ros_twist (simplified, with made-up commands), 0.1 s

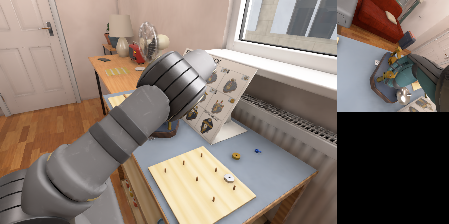R 430 293 90, 0 -1 -100, -75 66 -1, 19, tips 14 23 105, 20 54 106, 5 55 105. Base. Camera 158 -196 428, 41 76 -50, 88 -47 1

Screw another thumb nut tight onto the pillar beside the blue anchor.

twist: {linear: {x: 0.000, y: 0.000, z: 0.000}, angular: {x: 0.00, y: 0.00, z: -2.00}}
gripper: {position: 0.004}
thumb: {thumb_x: 0.001, thumb_y: 0.017, thumb_z: 0.000}
index: {index_x: 0.000, index_y: 0.000, index_z: 0.000}
middle: {middle_x: 0.000, middle_y: 0.000, middle_z: 0.000}
cmd_vel: {linear: {x: 0.000, y: 0.000}, angular: {z: 0.00}}
